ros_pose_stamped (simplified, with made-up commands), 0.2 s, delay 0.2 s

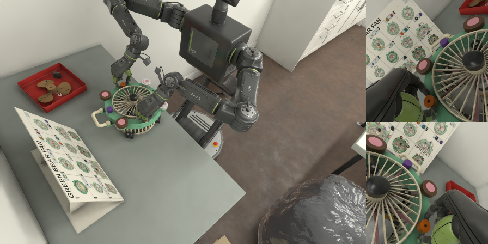R 444 -174 132, -2 -1 -100, 98 -21 -1, 18, tips 12 23 124, 15 67 125, 6 44 69, -10 40 60, -22 40 55. L 494 50 134, -1 -1 -100, -94 33 0, 13, tips 15 -28 125, 15 -69 126, 6 -43 67, -9 -40 59, -21 -40 54. Base. Camera 921 536 962, -50 -35 -79, -68 72 12
right_pose: {position: {x: 0.4441, y: -0.1739, z: 0.1318}, orientation: {x: -0.777, y: -0.630, z: 0.011, w: 0.000}}
right_gripper: {position: 0.0179}
right_thumb: {thumb_x: 0.0120, thumb_y: 0.0226, thumb_z: 0.1241}
right_index: {index_x: 0.0150, index_y: 0.0669, index_z: 0.1253}
right_middle: {middle_x: 0.0062, middle_y: 0.0442, middle_z: 0.0691}
right_ring: {ring_x: -0.0097, ring_y: 0.0396, ring_z: 0.0604}
right_little: {little_x: -0.0218, little_y: 0.0401, little_z: 0.0548}
left_pose: {position: {x: 0.4938, y: 0.0496, z: 0.1336}, orientation: {x: 0.579, y: -0.815, z: 0.003, w: 0.006}}
left_gripper: {position: 0.0130}
left_thumb: {thumb_x: 0.0155, thumb_y: -0.0285, thumb_z: 0.1248}
left_index: {index_x: 0.0153, index_y: -0.0695, index_z: 0.1255}
left_middle: {middle_x: 0.0064, middle_y: -0.0434, middle_z: 0.0668}
left_ring: {ring_x: -0.0095, ring_y: -0.0401, ring_z: 0.0593}
left_little: {little_x: -0.0214, little_y: -0.0401, little_z: 0.0537}
base: {forward: 0.0000, left: 0.0000, turn_left: 0.000}

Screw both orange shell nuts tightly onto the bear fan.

right_pose: {position: {x: 0.4437, y: -0.1771, z: 0.1313}, orientation: {x: -0.629, y: -0.777, z: 0.007, w: 0.004}}
right_gripper: {position: 0.0082}
right_thumb: {thumb_x: 0.0153, thumb_y: 0.0278, thumb_z: 0.1246}
right_index: {index_x: 0.0160, index_y: 0.0603, index_z: 0.1259}
right_middle: {middle_x: 0.0061, middle_y: 0.0435, middle_z: 0.0742}
right_ring: {ring_x: -0.0097, ring_y: 0.0407, ring_z: 0.0658}
right_little: {little_x: -0.0208, little_y: 0.0392, little_z: 0.0593}
left_pose: {position: {x: 0.4944, y: 0.0478, z: 0.1342}, orientation: {x: 0.735, y: -0.678, z: 0.001, w: 0.000}}
left_gripper: {position: 0.0000}
left_thumb: {thumb_x: 0.0150, thumb_y: -0.0356, thumb_z: 0.1233}
left_index: {index_x: 0.0153, index_y: -0.0627, index_z: 0.1256}
left_middle: {middle_x: 0.0064, middle_y: -0.0434, middle_z: 0.0748}
left_ring: {ring_x: -0.0104, ring_y: -0.0407, ring_z: 0.0658}
left_little: {little_x: -0.0214, little_y: -0.0391, little_z: 0.0597}
base: {forward: -0.0001, left: -0.0001, turn_left: 0.000}
